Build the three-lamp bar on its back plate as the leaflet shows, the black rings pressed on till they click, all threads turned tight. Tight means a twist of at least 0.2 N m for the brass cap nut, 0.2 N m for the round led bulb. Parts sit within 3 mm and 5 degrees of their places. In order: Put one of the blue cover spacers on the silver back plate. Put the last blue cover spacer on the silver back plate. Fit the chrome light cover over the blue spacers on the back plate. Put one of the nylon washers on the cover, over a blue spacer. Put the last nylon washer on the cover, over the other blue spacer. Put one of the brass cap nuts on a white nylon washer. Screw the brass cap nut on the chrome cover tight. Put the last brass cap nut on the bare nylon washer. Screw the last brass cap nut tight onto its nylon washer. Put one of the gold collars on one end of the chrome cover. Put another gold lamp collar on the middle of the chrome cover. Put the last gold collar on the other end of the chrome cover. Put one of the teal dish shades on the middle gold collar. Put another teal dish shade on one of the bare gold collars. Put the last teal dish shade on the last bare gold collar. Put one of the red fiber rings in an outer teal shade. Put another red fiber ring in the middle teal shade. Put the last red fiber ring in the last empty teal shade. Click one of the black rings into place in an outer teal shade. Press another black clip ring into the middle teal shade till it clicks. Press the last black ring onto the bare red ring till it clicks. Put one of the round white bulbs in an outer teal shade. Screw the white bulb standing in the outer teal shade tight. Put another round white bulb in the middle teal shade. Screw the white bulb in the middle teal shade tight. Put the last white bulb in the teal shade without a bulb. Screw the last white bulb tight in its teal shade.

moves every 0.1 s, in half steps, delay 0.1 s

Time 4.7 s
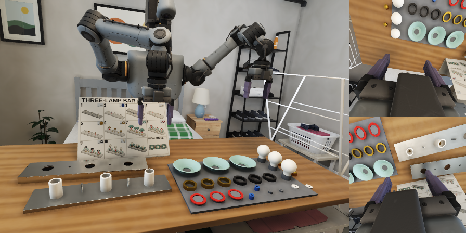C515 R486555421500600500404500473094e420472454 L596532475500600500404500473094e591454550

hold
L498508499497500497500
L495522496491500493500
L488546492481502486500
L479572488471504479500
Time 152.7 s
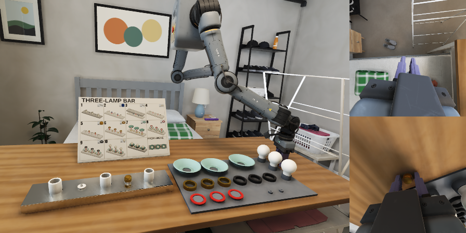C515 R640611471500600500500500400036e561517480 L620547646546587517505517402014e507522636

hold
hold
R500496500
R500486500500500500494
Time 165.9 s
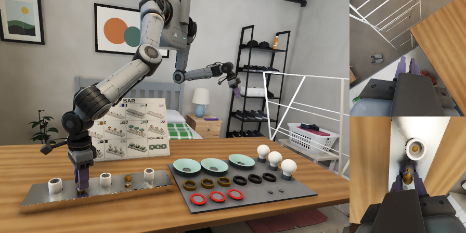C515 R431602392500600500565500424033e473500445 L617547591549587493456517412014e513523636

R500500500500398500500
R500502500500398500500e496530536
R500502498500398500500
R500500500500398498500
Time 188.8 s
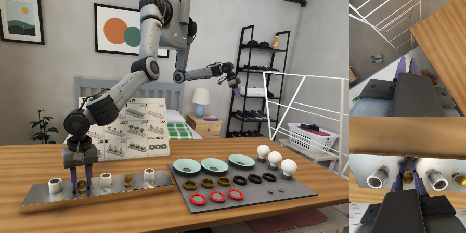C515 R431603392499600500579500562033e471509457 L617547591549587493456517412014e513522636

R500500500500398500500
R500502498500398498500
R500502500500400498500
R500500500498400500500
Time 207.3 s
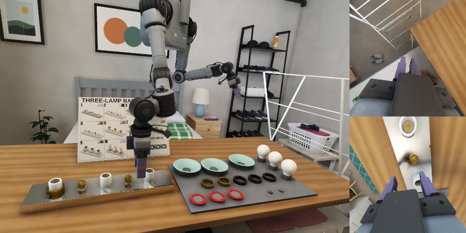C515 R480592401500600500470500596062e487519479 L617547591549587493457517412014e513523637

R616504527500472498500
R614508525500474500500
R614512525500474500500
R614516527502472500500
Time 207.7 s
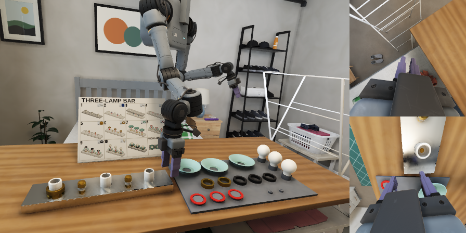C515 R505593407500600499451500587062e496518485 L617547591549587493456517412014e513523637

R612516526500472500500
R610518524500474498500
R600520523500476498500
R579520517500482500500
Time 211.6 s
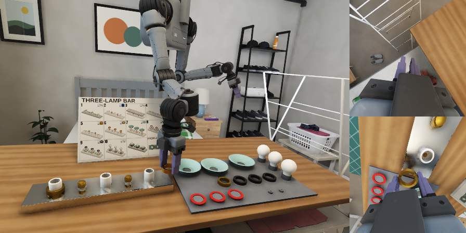C515 R501592408500600500429500570051e488521487 L617547591549587493456517412014e513523636

R378492476
R376492476
R378494476
R384496479
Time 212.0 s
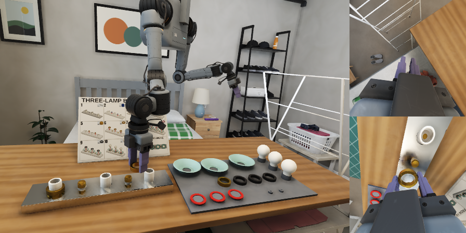C515 R471590402500600500429500570051e478522485 L617547591549587493456517412014e513523636

R405500483
R431508488
R465518492
R488524497
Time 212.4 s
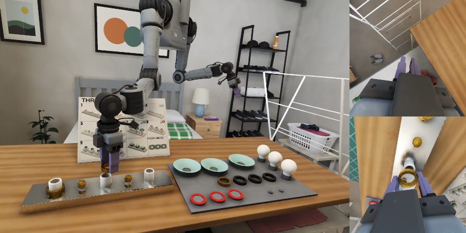C515 R450590399501600500429500570051e473521479 L617547591549587493456517412014e513523636

R500518500
hold
hold
hold
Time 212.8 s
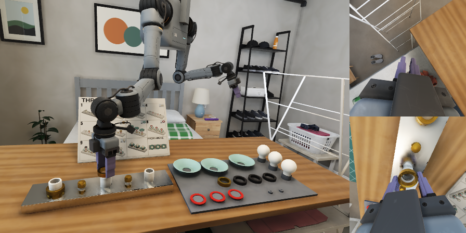C515 R448593398500600500429500570051e474520478 L617547591549587493456517412014e513523636

hold
R500502500
R500508500
R502510500
R502510500
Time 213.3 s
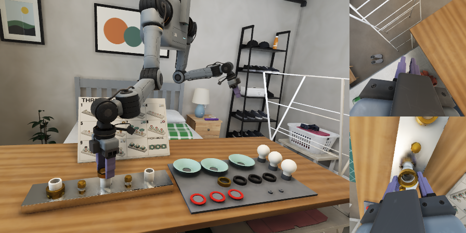C515 R448595398500600500429500570051e475520478 L617547591549587493456517412014e513523636

R500510500
R500512500
R500510500
R500510500
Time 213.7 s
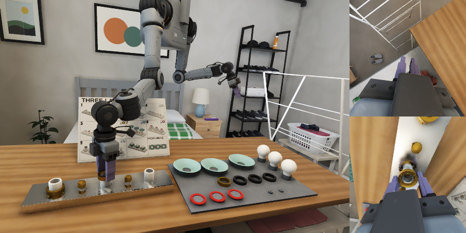C515 R448597398500600500429500570051e476520477 L617547591549587493456517412014e513523636

R498510500
R500512500
R500510500
R500510500
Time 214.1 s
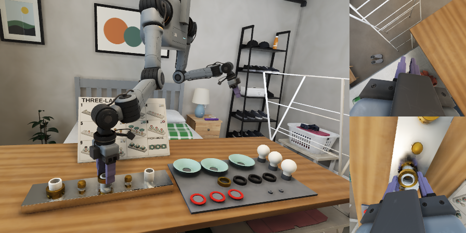C515 R448600398500600500429500570051e476519476 L617547591549587493456517412014e513523636

R500510500
R500512500
R500510500
R500510500
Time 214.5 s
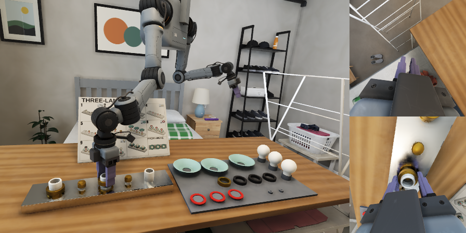C515 R448602398500600500429500570051e477519475 L617547591549587493456517412014e513523636

R500510500
R500510500
R500506500
hold
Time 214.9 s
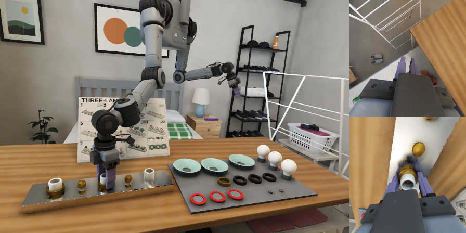C515 R448604398500600500429500570051e477519475 L617547591549587493456517412014e513523636

hold
R500502500500500500511
hold
hold
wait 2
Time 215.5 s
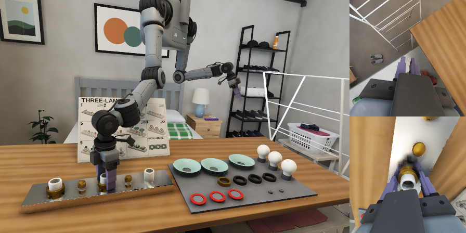C515 R448604398500600500429500570062e477519475 L617547591549587493456517412014e513523636

hold
R500494500
R500480500
R500466500
R502450500
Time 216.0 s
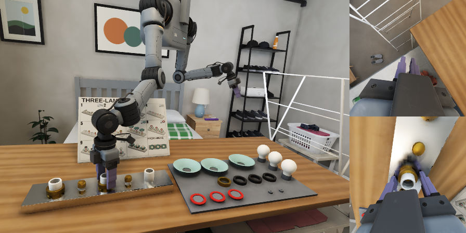C515 R448603398500600500429500570062e477519475 L617547591549587493456517412014e513523636

R518450504500498500500
R547468509500496500500
R579486517500494500500
R602494521502494500500
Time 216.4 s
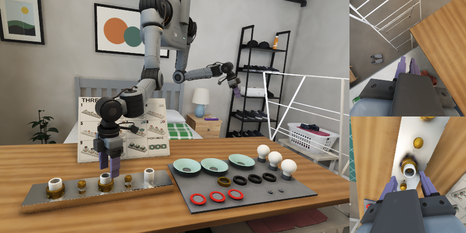C515 R453593399500600499428500569062e476521480 L617547591549587493456517412014e513523636

R614496523502492500500
R618498523500492498500
R620502523500492498500
R622502524500490500500
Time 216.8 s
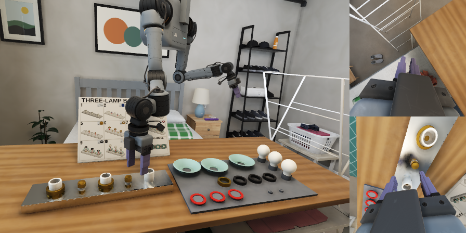C515 R477592404500600500424500565062e481522487 L617547591549587493456517412014e513523636

R622504524500490500500
R620506523500492500500
R620508525500492500500e558486502
R622510526500492498500
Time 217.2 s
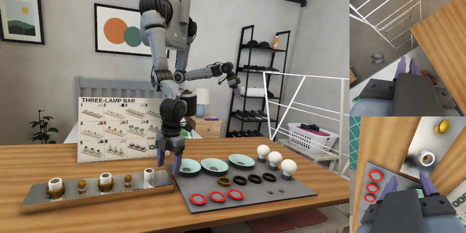C515 R504593409499600500420500560062e489521489 L617547591549587493456517412014e513523637

R622512524500492498500
R618514523500490500500
R618514523500490500500
R618514523500492500500
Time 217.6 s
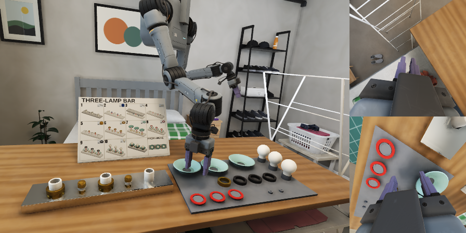C515 R527595414500600500417500555062e503516489 L617547591549587493457517412014e513523637

R606514522500494500500
R585516517500494498500
R555522512
R524526505
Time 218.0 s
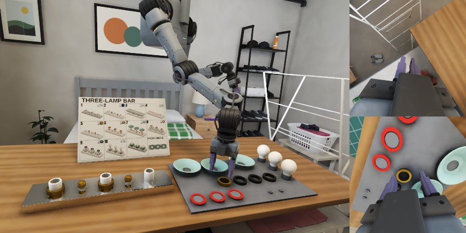C515 R552598419500600500414500550062e515509485 L617547591549587493457517412014e513522637

R504524500
hold
hold
R500500500
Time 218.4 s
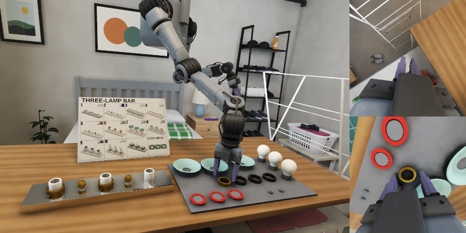C515 R557603420500600500413500549062e517507483 L617547591549587493456517412014e513523636

hold
hold
R500512500
R502526500
R502528500500498500500
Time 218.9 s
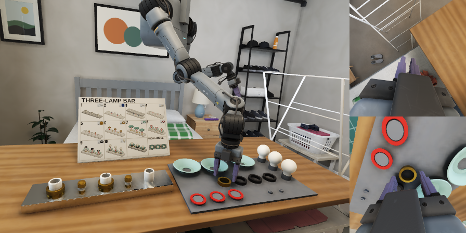C515 R557604420500600500413500549062e517507483 L617547591549587493456517412014e513523636

R500524500
R500514500
hold
R502500500
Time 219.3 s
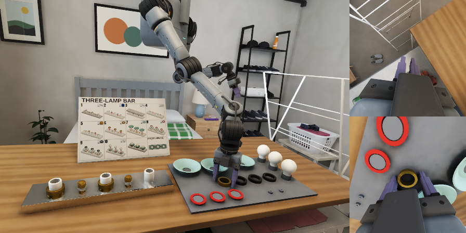C515 R557610420500600500413500549062e517505479 L617547591549587493456517412014e513523636

hold
hold
hold
R500500500500500500485
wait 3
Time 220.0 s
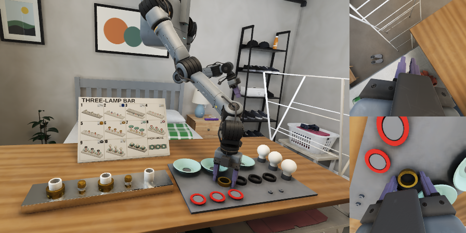C515 R557610420500600500413500549062e517505479 L617547591549587493456517412014e513523636

hold
hold
R500498500500500500496
R500486500
R498472500
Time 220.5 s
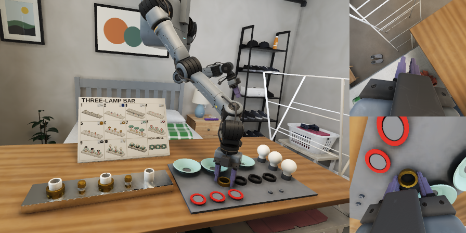C515 R557609420500600500413500549050e517505479 L617547591549587493456517412014e513523636

R490458499
R474450495500500502500
R443460492
R411472488
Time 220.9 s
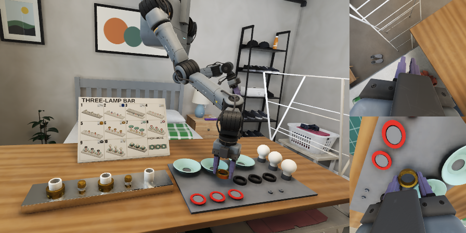C515 R553600419500600500413500549050e516508485 L617547591549587493456517412014e513523636

R389480488
R385482485
R379482483
R377482482
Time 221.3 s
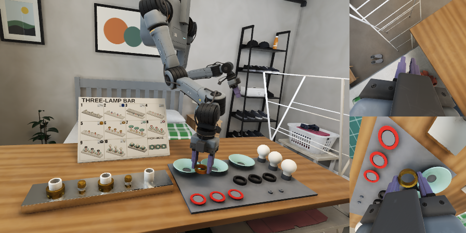C515 R529595417500600500413500549050e503517491 L617547591549587493456517412014e513523636

R375484482
R379484483
R381484483
R387486483
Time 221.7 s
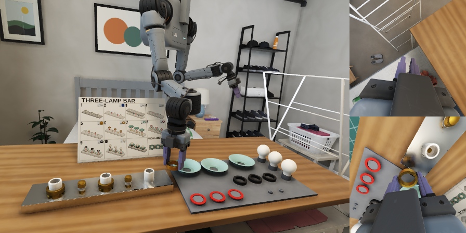C515 R505592413500600500413500549050e487522492 L617547591549587493456517412014e513523636

R407494488
R435504491500500500500
R468516496
R490524499
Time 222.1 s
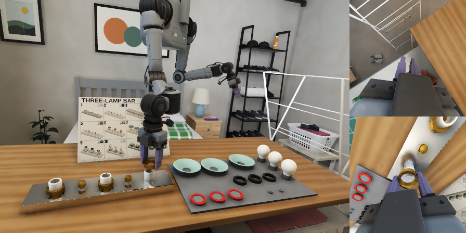C515 R485590410500600500413500549050e479523492 L617547591549587493456517412014e513523636

R500516500
hold
R500500500
hold
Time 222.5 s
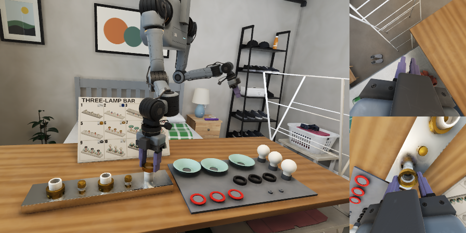C515 R484593410500600500413500549050e482523492 L617547591549587493456517412014e513523636

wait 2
R500502500
R500506500
R502510502
R502512502
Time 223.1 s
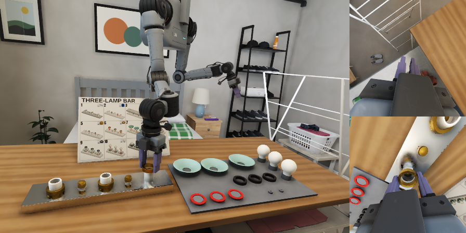C515 R484594410500600500413500549050e482523492 L617547591549587493456517412014e513523636

R500512502
R498510500
R500510500
R500510500
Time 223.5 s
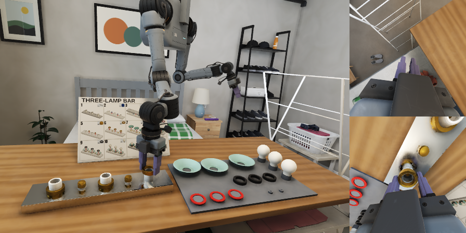C515 R484597411500600500413500549050e484522493 L617547591549587493456517412014e513523636

R500510500
R500510498
R500510498
R500512500
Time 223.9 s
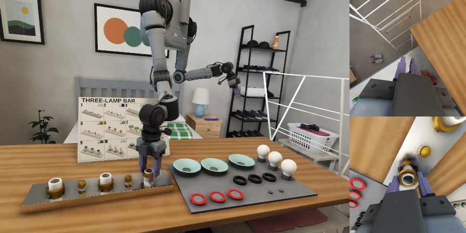C515 R484599411500600500413500549050e486522492 L617547591549587493456517412014e513523636

R500512502
R500510500
R500510500
R500510500
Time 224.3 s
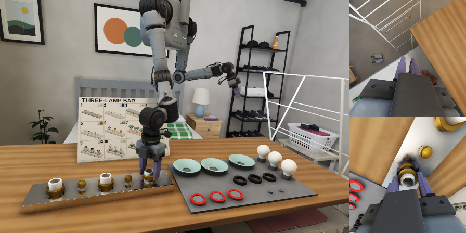C515 R484602411500600500413500549050e487522492 L617547591549587493456517412014e513523636

R500512500
R500510500
R500506500
hold
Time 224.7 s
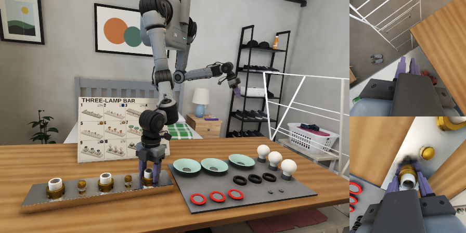C515 R484604411500600500413500549050e489521492 L617547591549587493456517412014e513523636

hold
R500500500500500500510
R500500500500500500509
hold
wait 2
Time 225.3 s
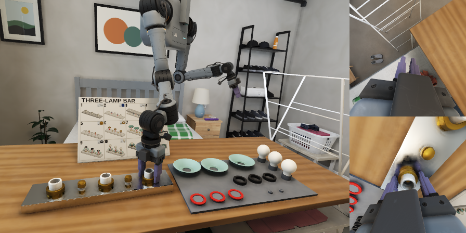C515 R484604411500600500413500549059e489521492 L617547591549587493456517412014e513523636

hold
R500496500
R500484500
R500466500
R498448500
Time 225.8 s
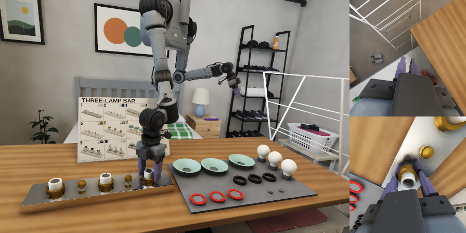C515 R484602411500600500413500549059e488522492 L617547591549587493456517412014e513523636

R498444498
R500456498
R502474500
hold
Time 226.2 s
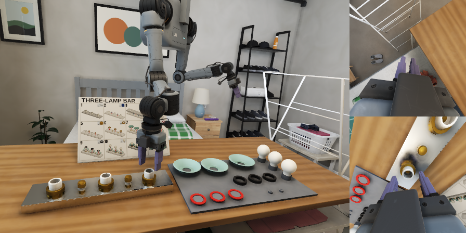C515 R484591410500600500413500549059e480523493 L617547591549587493456517412014e513523636

hold
R500500500
hold
B504499504
B515498518
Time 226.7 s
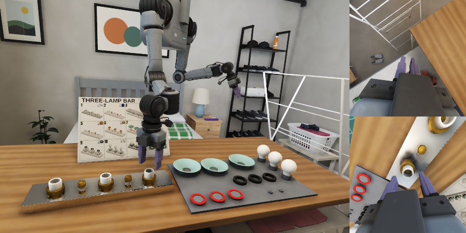C515 R484591411500600500413500549059e479523493 L617547591549587493456517412014e513523636

B530496535
B540495547
B540495548
B531496537
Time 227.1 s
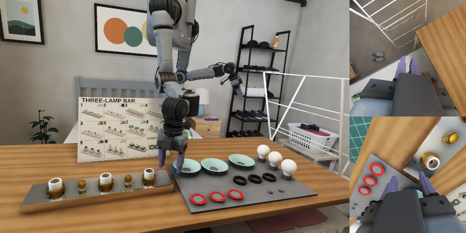C515 R508591405500600500409500540059e496523487 L624547597549587497465517408014e516523633

B516498518
hold
hold
hold
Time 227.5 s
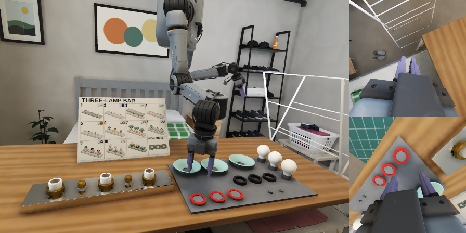C515 R528591403500600500406500534059e509523483 L630547602549587501471517406014e519523630

hold
hold
hold
R501500511501492502460
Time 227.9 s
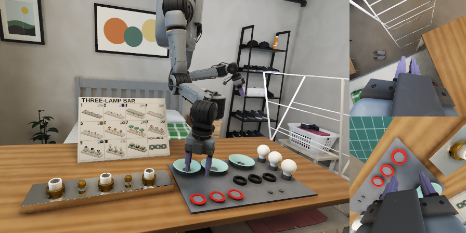C515 R526591403500600500406500534059e508523483 L629547602549587500471517406014e519523631

R502500521502484507460
R500502537502470515460
R501502554504456522500
R501506571503444528464
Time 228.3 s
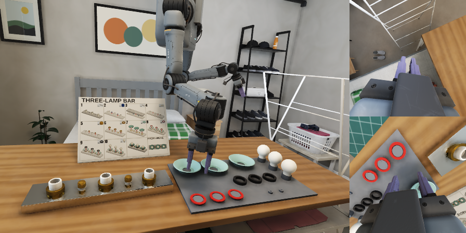C515 R527591409491600501402491517045e501524484 L629547602549587500471517406014e519523631

R499506577500436529500
R499506579498434531500
R499504577493434531500
R500504575488434528500
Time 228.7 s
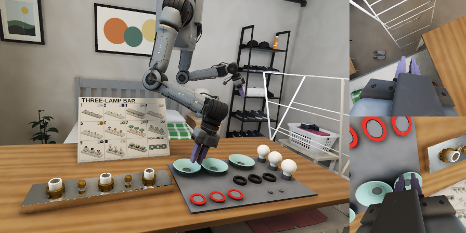C515 R527592426470595490410468471016e480521479 L629547602549587501471517406014e519523630

R499504572487436525500
R499506570485438523500e482452401
R500504566482440520500e507452400
R501504565481444517500e536456408
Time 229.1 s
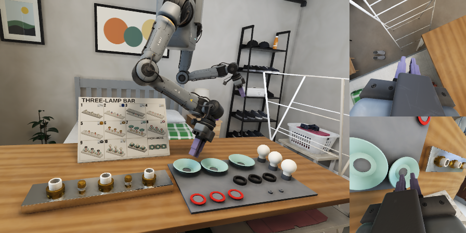C515 R526593442464585462440448439016e470512458 L629547602549587501471517406014e519523631

R502504559480446513500e561466423
R502508552480450511500e573478446
R500512546483456508500e575492471
R502516536486466504500e565502491
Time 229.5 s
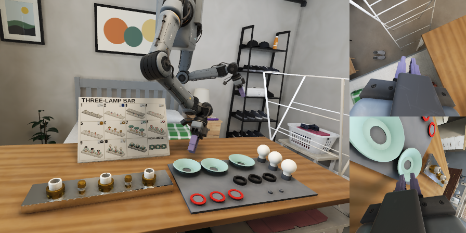C515 R525595455475573437473432432016e482504441 L629547602549587501471517406014e519522631

R505522518491482502500
R505524504
R502514501
hold
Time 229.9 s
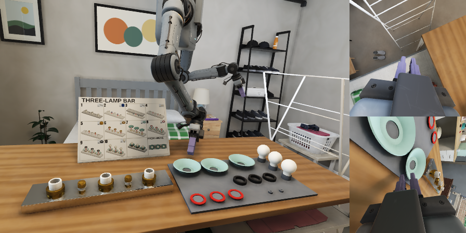C515 R525599458482569430483428433016e492505441 L629547602549587501471517406014e519522631

hold
hold
hold
R500508494
R498518485
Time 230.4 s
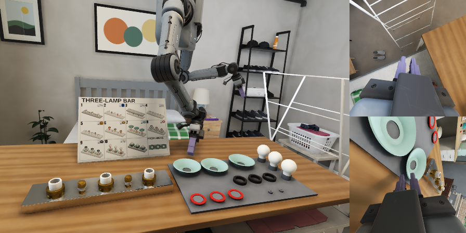C515 R526599458482570430482428433016e492506441 L629547602549587501471517406014e519522631

R496524478
R495526474
R496522478
R496516484
